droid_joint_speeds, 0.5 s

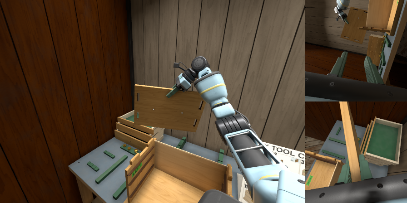R joints 92 59 -17 65 79 -105 -47, 529 -551 448, 59 36 -72, 67 -73 18, 16. L joints 16 29 -23 98 -38 54 -26, 406 105 124, 25 -92 31, 23 -26 -94, 40. Torso joints 490. Base. Head -42 18. Camera 120 -63 617, 71 -63 -32, -67 -74 0

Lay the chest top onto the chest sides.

[0.01, -0.33, -0.11, 0.16, 0.05, 0.14, -0.07, 1.00, 0.00, -0.51, 0.12, -0.77, 0.32, 0.75, -0.61, 0.64, 0.003, 0.000, 0.000, 0.000, 0.00, 0.00]
